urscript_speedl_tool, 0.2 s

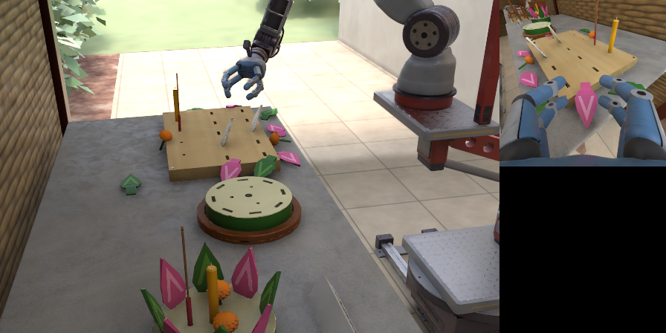R -45 488 1576, -37 39 -85, -91 3 41, 50, tips 18 -33 147, 18 33 147, -18 33 147, -18 -33 147. Base. Camera 1379, -1 43 90, 100 2 0

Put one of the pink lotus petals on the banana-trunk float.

speedl(in_tool([-0.072, 0.016, 0.036, 0.05, -0.03, 0.05]), a=5)
rq_move(154)
set_thumb([0.000, 0.000, 0.000])
set_index([0.000, 0.000, 0.000])
set_middle([0.000, 0.000, 0.000])
set_ring([0.000, 0.000, 0.000])
set_base([0.000, 0.000, 0.00])
